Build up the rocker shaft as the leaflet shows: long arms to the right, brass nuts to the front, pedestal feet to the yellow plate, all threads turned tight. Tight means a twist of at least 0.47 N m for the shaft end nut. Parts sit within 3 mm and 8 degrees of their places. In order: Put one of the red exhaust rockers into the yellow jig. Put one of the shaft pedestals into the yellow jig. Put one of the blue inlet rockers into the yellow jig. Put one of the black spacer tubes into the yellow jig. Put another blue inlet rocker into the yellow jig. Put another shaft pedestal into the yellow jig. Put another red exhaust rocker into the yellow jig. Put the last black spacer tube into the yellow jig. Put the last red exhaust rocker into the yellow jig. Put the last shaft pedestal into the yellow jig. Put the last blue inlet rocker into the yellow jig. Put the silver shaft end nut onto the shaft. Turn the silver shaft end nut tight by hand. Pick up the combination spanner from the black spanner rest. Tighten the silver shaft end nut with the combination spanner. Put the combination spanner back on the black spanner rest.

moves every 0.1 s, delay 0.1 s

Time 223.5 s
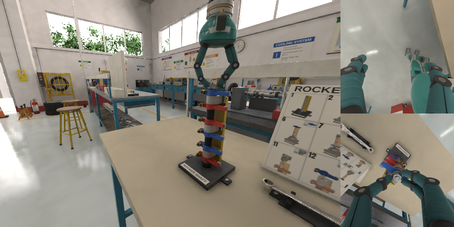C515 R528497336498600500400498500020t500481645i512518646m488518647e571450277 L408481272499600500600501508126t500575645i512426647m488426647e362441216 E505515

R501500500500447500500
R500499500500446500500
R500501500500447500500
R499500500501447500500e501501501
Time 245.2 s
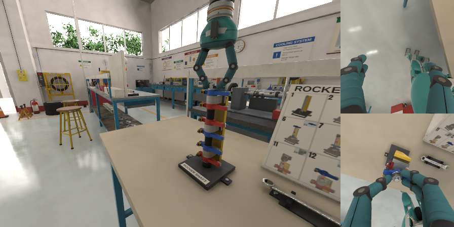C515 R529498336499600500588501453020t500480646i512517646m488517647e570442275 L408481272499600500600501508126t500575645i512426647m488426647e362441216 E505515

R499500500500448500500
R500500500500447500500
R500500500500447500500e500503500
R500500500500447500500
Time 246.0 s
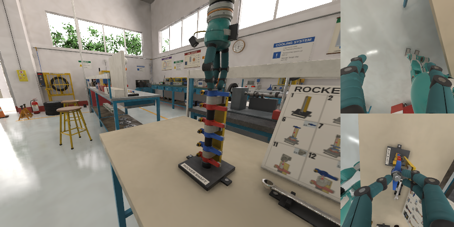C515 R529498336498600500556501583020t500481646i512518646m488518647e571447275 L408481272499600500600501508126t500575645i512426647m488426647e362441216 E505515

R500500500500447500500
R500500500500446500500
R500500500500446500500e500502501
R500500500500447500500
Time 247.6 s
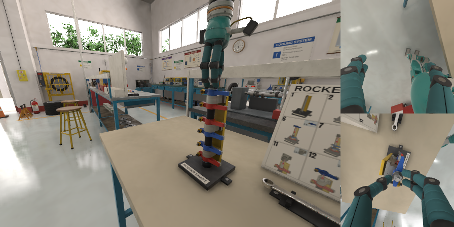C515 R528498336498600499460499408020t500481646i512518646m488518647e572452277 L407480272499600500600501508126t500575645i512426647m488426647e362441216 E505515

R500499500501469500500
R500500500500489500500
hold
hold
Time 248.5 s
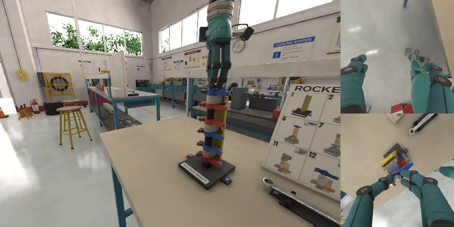C515 R529497336499600500497500400013t500484646i512514646m488514647e572452277 L407480272499600500600501508126t500575645i512426647m488426647e362441216 E505515

Ri500495500m500499499
Rt500504499i500499500m500498499
Rt500508497i500498498m500496498
R500500501500504500500t500509497i500497498
R500500500500523500500t500507498
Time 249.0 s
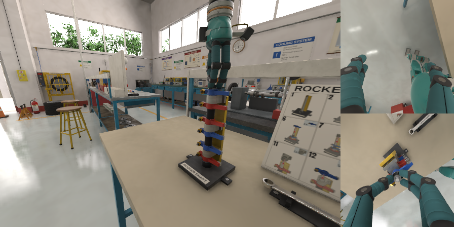C515 R529497336499600499495499400011t500485645i512512646m488514647e572452277 L407480272499600500600501508126t500575645i512426647m488426647e362441216 E505515

R500500500501542500500
R500500500501551500500e500496499
R500500500500553500500
R500500500500554500500t500507497m500494498
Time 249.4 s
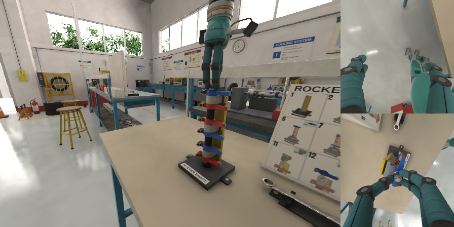C515 R529498336499600500431499427011t500485646i512513647m488514647e572451277 L408481272499600500600501508126t500575645i512426647m488426647e362441216 E505515

R500501501500554500500e500497500
R500501501500553500500t500508497i500495498m500493498
R500500501500553500500
R500500501500554500500e499496499
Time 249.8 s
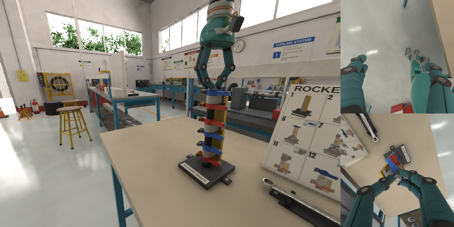C515 R529498336499600500401499489011t500486645i512513647m488514647e572450277 L407480272499600500600501508126t500575645i512426647m488426647e362441216 E505515

R500500501500554500500
R500500501500553500500
R500500501500553500500
R501500501500554500500e499495499
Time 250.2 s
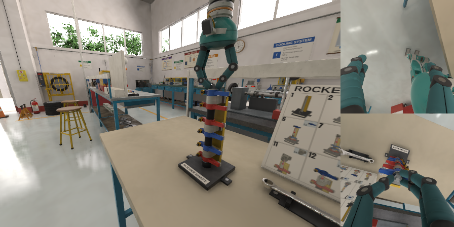C515 R528498336498600499430499571011t500485646i512513647m488513647e572449276 L407481272499600500600501508126t500575645i512426647m488426647e362441216 E505515

R501500501500554500500
R501500502500554499500
R501501502500554500500e499495499
R501501501500554500500
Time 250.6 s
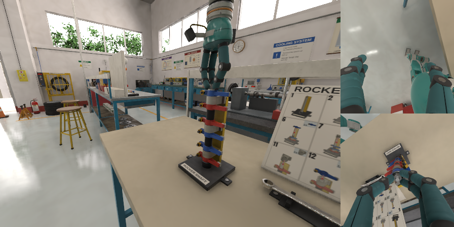C515 R528498336498600500504500600011t500484646i512512646m488513647e571447276 L408481272500600500600501508126t500575645i512426647m488426647e362441216 E505515

R502501501500551500500
R500500501500539500500m500496498
R501500501500525499500
R501500501500519499500
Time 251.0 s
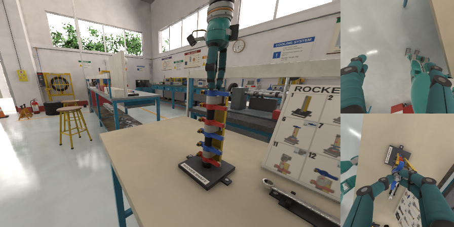C515 R528498336499600500558501581011t500485646i512513646m488512647e571446276 L408481272500600500600501508126t500575645i512426647m488426647e362441216 E505515

R501500501500518500500
R501500501500518500500e500496499
R501500501500520500500
R500500501500532500500
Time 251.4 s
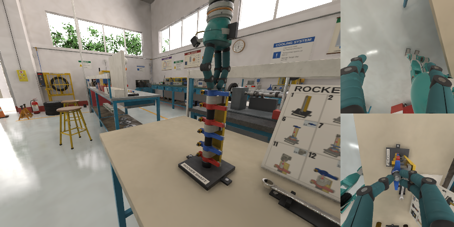C515 R528498336499600500579501561010t500484646i512513646m488511646e571445276 L407481272499600500600501508126t500575645i512426647m488426647e362441216 E505515

R501500501500543500500
R501500502501537500500e498495499
R501500502501526500500
R501501502500520500500
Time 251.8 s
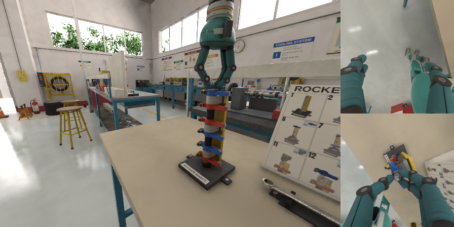C515 R528498336499600500599501514011t500484646i512513647m488513647e571444275 L407481272500600500600500508126t500575645i512426647m488426647e362441216 E505515

R502501501499518500500
R501501500500517500500
R501501500500520500500t500509496i500497499
R501500500500533500500
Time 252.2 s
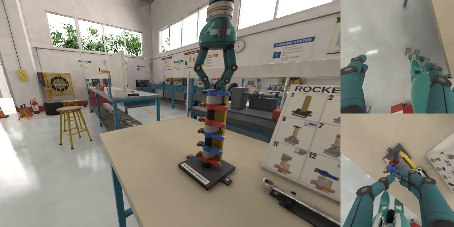C515 R528498336499600500600501490010t500485646i512511646m488513647e571444275 L408481272500600500600501508126t500575645i512426647m488426647e362441216 E505515

R501500499500542500500e499494498
R501500499500530500500
hold
hold
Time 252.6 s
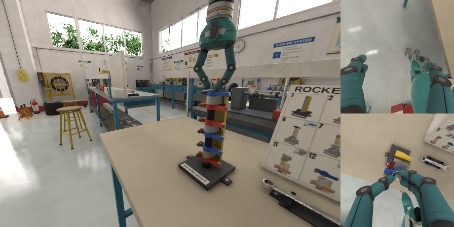C515 R528498336499600500585501447011t500484646i512513647m488513647e570442274 L407481272500600500600500508126t500575645i512426647m488426647e362441216 E505515

R501500500
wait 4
Rt500506498i500497499m500496499
Rt500502500i500499500m500499500
Rt500499500i500501500m500501500
Rt500498500i500503500m500503500
Rt500497500i500504500m500504500
Rt500496499i500506500m500506500
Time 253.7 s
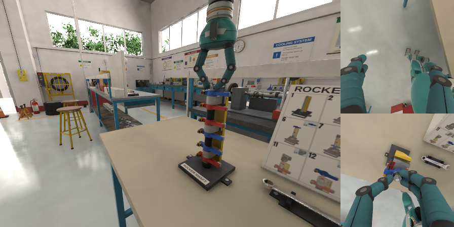C515 R528498336499600500585501447015t500482646i512514647m488515647e570442274 L408481272500600500600501508126t500575645i512426647m488426647e362441216 E505515

Rt500492499i500508500m500508500
R499500500
Rt500497500
hold
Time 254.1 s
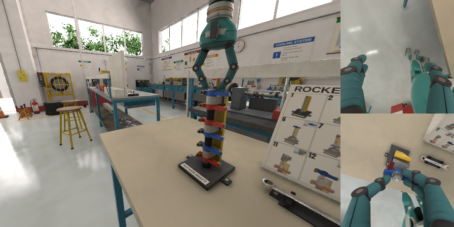C515 R528498336499600500585501447030t500475645i512521647m488522647e570442275 L407481272499600500600501508126t500575645i512426647m488426647e362441216 E505515

hold
R500497500
R500494500
R500493500
R500494500
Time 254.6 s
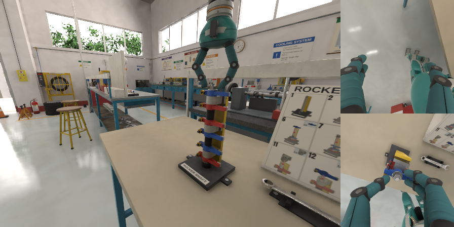C515 R528496336499600500585501448030t500476645i512523647m488523647e569442274 L407481272499600500600501508126t500575645i512426647m488426647e362441216 E505515

R500496500
hold
hold
R500494500
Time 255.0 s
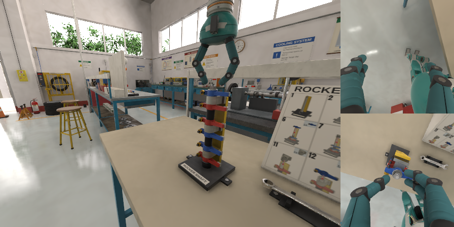C515 R528495336499600500585501448030t500476645i512523647m488523647e569441274 L407481272499600500600501508126t500575645i512426647m488426647e362441216 E505515

R500488500
R500488499
R501492498
R504494495501498500500
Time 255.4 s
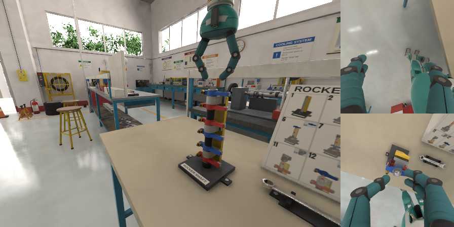C515 R528491336499600500585501448030t500476645i512523647m488523647e569439274 L407481272499600500600501508126t500575645i512426647m488426647e362441216 E505515

R507495490501492500500
R510496485502478501500
R512497481504463502500
R513499481505456502500e536497486
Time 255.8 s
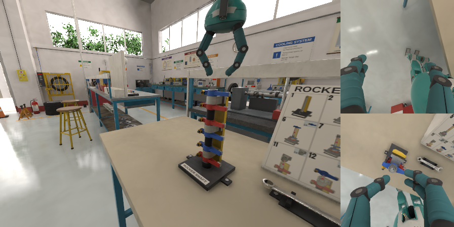C515 R532489331497600503595503469030t500476645i512523647m488523647e580438270 L407481272500600500600500508126t500575645i512426647m488426647e362441216 E505515

R512500483506455501500
R510501484506456500500
R509502486506456499500
R508503487507456499500
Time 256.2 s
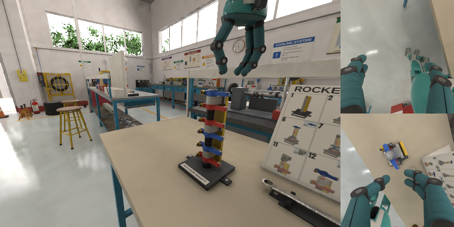C515 R536489324492599510593504536030t500476645i512523647m488523647e593439264 L407481272500600500600500508126t500575645i512426647m488426647e362441216 E505515

R508504488508457498500e522505488
R508506489508457497500e520504488
R507507489508458496500
R506510490509458496500
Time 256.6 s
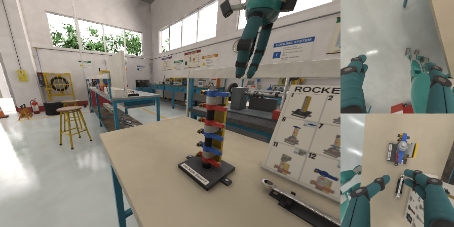C515 R540491319488598516552493585030t500476645i512523647m488523647e602441259 L407481272500600500600500508126t500575645i512426647m488426647e362441216 E505515

R505510492510457495500
R505511493510457494500
R504512495511457494500
R503513496512457493500e513508491
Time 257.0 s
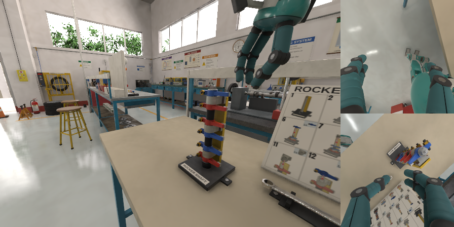C515 R542496315483596522491476597030t500476645i512523647m488523647e609446255 L408481272500600500600500508126t500575645i512426647m488426647e362441216 E505515

R502514496512457492500e511507491
R502515497513457491500e510509492
R501514498514457490500e510509493
R501517498514457489500e509511494
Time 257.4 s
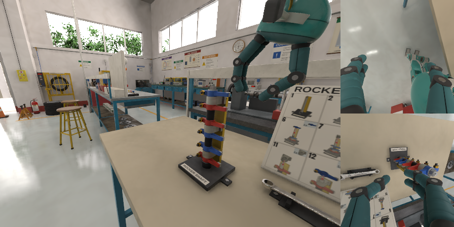C515 R543502314479593529432465564030t500476645i512523647m488523647e614450252 L407481272500600500600500508126t500575645i512426647m488426647e362441216 E505515

R501516499514458489500e509511494
R500515500515458489500e507509494
R500520499516458488500e507511495
R500519501517459487500e506509495
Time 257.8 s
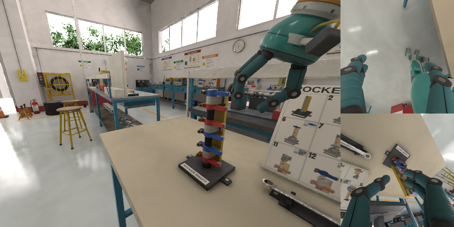C515 R543509314474590534404472502030t500476645i512523647m488523647e618454249 L408481272500600500600501508126t500575645i512426647m488426647e362441216 E505515

R499522501516461486500
R497523503514467488500
R496526505511475491500
R496520507506486495500
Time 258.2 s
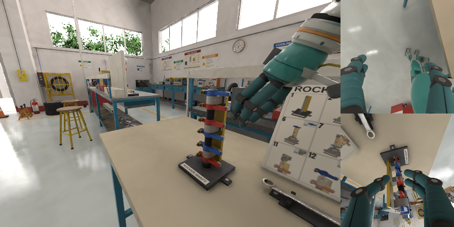C515 R542519315471587540415495448030t500476645i512523647m488523647e619460249 L407481272499600500600501508126t500575645i512426647m488426647e362441216 E505515

R496512508
R495509508
R495508508
R497505505
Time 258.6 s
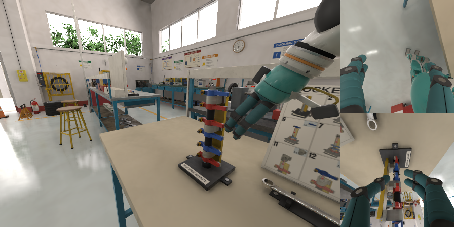C515 R540525319470587540419499442030t500476645i512523647m488523647e616463252 L407481272499600500600501508126t500575645i512426647m488426647e362441216 E505515

R499501502
hold
hold
R499500503
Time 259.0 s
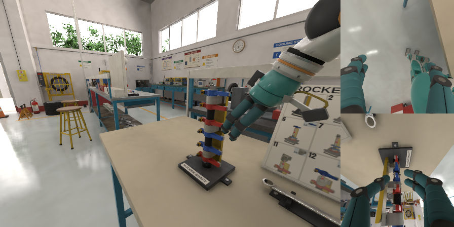C515 R539525320470587540419499442030t500476645i512523647m488523647e616463253 L408481272499600500600501508126t500575645i512426647m488426647e362441216 E505515

R497500507
R495500511
R495500513
R496500513
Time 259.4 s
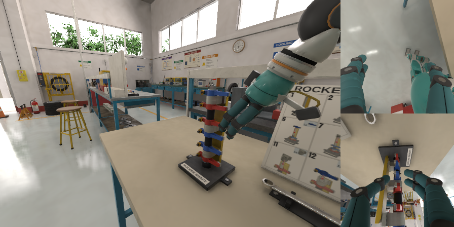C515 R538525323470587540419499442030t500476645i512523647m488523647e613464255 L407481272499600500600501508126t500575645i512426647m488426647e362441216 E505515

R497500511
R499500508
R501500505
R502500502
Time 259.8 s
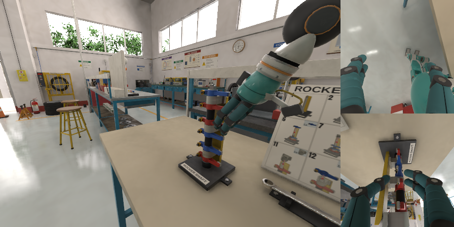C515 R537525327470587540419499442030t500476645i512523647m488523647e612464257 L408481272499600500600501508126t500575645i512426647m488426647e362441216 E505515

R503501501
hold
R503500501m500499499
Rm500498499
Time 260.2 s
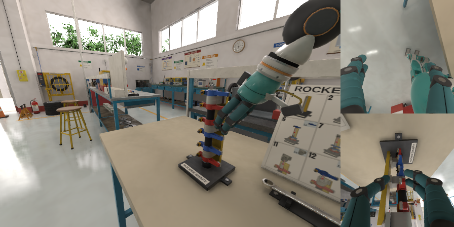C515 R538525328470586540419499442031t500476645i512523647m488525647e612465257 L408481272499600500600501508126t500575645i512426647m488426647e362441216 E505515

Rm500497499
Rm500496499
Rm500495499
hold
Rm500494499
R502500501m500494499
Rm500493499
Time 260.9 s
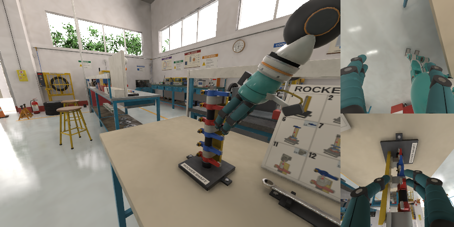C515 R538525328470586540419499442031t500476645i512523647m488525647e612464257 L407481272500600500600501508126t500575645i512426647m488426647e362441216 E505515

R503500502m500493498
Rm500492498
hold
Rm500492498
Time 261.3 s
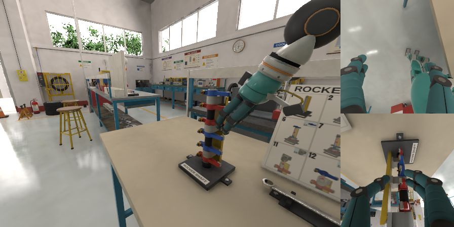C515 R539525328470586540419499442031t500476645i512523647m488525647e612465257 L407481272500600500600501508126t500575645i512426647m488426647e362441216 E505515

hold
R501500500m500491498
R499500499
R498500497m500491498
R499500494
R501500490m500494498
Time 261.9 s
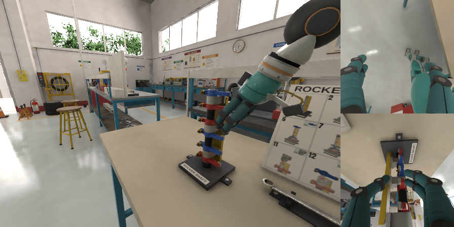C515 R538525327470586540419499442029t500476645i512523647m488521646e613464256 L407481272500600500600501508126t500575645i512426647m488426647e362441216 E505515

R505500486
R508500484m500500499
R509500485m500505501
R508500487500500500500m500506502e509494489
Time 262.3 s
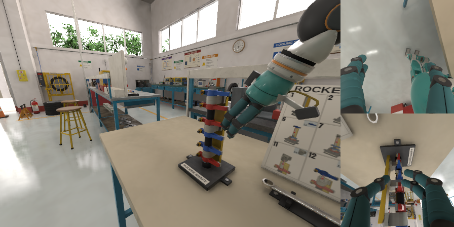C515 R541525321470586541419499442027t500476645i512523647m488517645e617464252 L408481272500600500600501508126t500575645i512426647m488426647e362441216 E505515

R505500492m500506502
Rm500503501
hold
hold
